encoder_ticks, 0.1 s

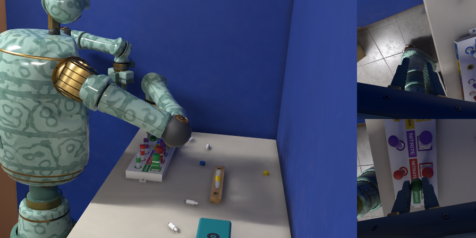R joints 65 38 -69 127 104 -114 58, 375 -99 130, 11 19 -97, 87 -49 0, 21. L joints 97 60 -94 121 124 -107 -65, 399 262 176, 0 1 -100, 35 -94 -1, 28. Torso joints 372. Base. Camera -371 -1536 731, 48 82 -31, 87 -49 5
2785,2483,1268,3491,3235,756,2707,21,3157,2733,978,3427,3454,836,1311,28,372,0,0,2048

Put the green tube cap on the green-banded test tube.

2691,2555,1324,3567,3247,799,2386,0,3156,2733,978,3427,3453,836,1311,28,373,0,0,2048
